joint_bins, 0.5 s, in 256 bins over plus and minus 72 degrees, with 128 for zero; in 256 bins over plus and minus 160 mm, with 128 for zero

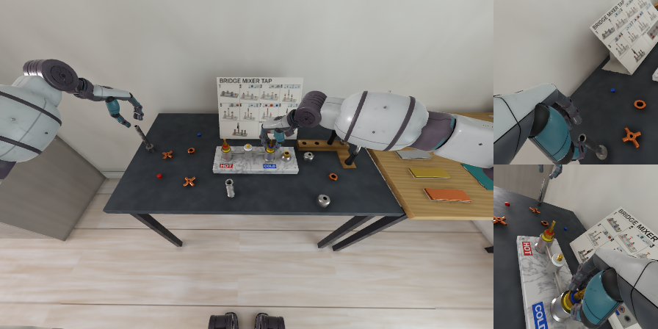R joints 102 49 -90 107 67 -48 19, 722 -96 891, -1 0 -100, 71 70 -1, 18, tips 13 37 152, 34 76 154, 9 75 153. L joints 65 59 -24 88 71 -71 -10, 785 502 974, 0 0 -100, -93 36 0, 34, tips 21 -31 153, 34 -85 155, 9 -85 154. Torso joints 456. Base. Head 1 52. Camera 204 1 1407, 62 1 -78, 2 -100 0

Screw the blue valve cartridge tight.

114 126 144 133 106 109 156 4 131 128 128 128 128 128 128 128 128 128 128 128 128 128 128 128 73 128 128 128 128 128 128 128 128 128 129 128 128 128 128 128
